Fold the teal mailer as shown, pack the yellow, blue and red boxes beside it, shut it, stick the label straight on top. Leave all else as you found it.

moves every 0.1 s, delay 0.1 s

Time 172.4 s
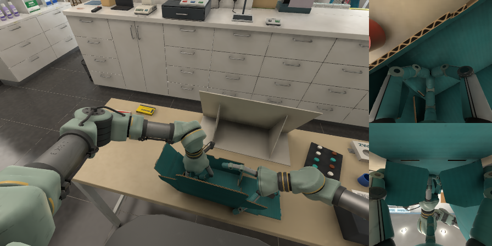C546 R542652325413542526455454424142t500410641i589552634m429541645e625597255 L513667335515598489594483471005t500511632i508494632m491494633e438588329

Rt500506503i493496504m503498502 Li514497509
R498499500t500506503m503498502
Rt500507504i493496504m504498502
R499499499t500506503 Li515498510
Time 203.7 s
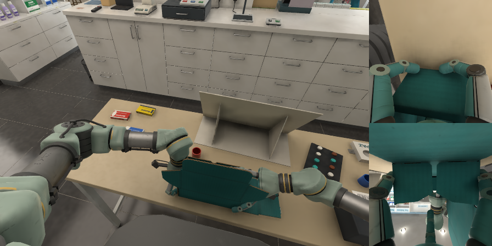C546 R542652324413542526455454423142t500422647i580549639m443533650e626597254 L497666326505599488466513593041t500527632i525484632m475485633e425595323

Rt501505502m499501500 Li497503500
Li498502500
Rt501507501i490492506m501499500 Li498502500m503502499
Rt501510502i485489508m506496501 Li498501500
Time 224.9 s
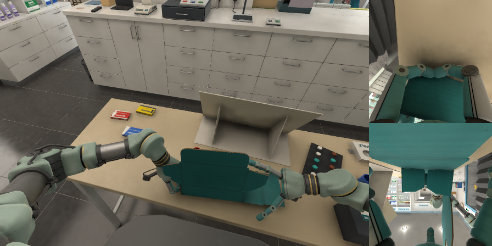C546 R559647321413542526455454423142t500391627i595555629m405555629e632591245 L498666325543588482443542571009t500514628i505503629m486489632e408605309

R514495497 L497505495503503505500t500496497i485498490m514511489
R515495497 L497506495503502505500
R513495497 L497506495503502505500t500494495i483499487m516513486
R509496497 Lt500494496i483499488m515513487
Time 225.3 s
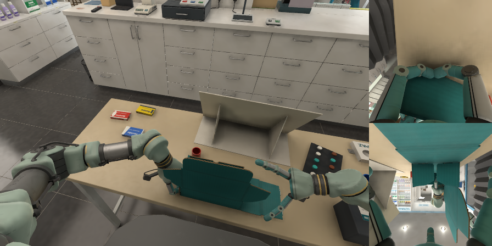C546 R565645320413542526455454423142t500391627i595555629m405555629e634589243 L497667325537592485443535575008t500514628i504503629m487488632e409605310

Lt500493495i481500486m517514485
L497504496499500500500
Li482500486
Li482500487m516514486
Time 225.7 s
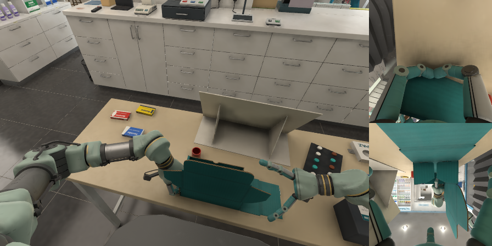C546 R566645319413542526455454423142t500391627i595555629m405555629e634589243 L497667325536592486444533576008t500513628i504503629m487489632e410604311

Li482500486m517514485
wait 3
R493489515497499492500t500505505i495497504m505497504
R485481530494498485500
R474476539493497480500t500504503i495497503m505497503e490464558
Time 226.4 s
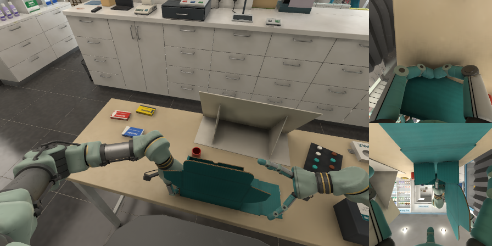C546 R564643324416549524452456424142t500394631i592553632m409553632e634585249 L497667325535593486443533576008t500513628i504503629m487489632e409604311

R466481535492496478500t500508506i496497503m504497503e484462562 Lt500495496i483499488m515513487
R458486528492496478500t500508506i496497503m504498503 Lt500493495i481500486m517514485
R451490522491497478500i495497504m505497504 Lt500494496i482500487m516513486
R445494518491497478500t500505504 Lt500493495i481500486m517514485
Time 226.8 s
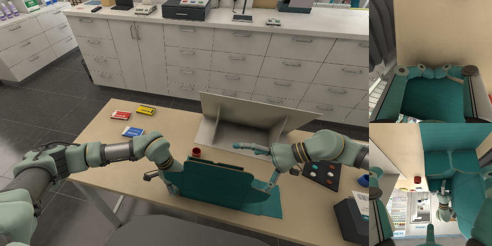C546 R551638335431571514445461426142t500403637i587550635m414550635e627572270 L497667325535592486443533575008t500513628i504503629m487489632e410604310

R440496515491497478500t500505504i496498503
R437499512491497478500t500505503i495497504m506497504 Lt500494495i482500486
R435500511492497478500t500506503i495497504m505497504 Lt500493495
R434501511492497478500t500505503i495498504m505497504
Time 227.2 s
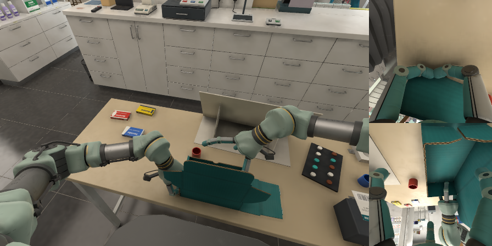C546 R530639339453588503439469427142t500409641i581547640m419547639e606561293 L497667324535592486443533575008t500513628i504503629m487489632e410604310

R435500511492497478500t500503502i496498503m504498503
R438499513491497478500i495497503m504498503
R444498513492497480500t500502502i495497504m504498503
R461497509495498486500t500502502m504498503
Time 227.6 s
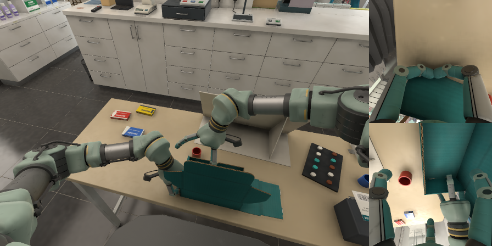C546 R509639344478597491434478428142t500412643i576544643m424544643e573555308 L497667324536592486444533576008t500513628i504503629m487489632e410604310

R481498503t500503502i496498503m504497503
Rt500504502i494496502m505497503
R502499498t500504502i493496501m505497502
Rt500504501m505497501
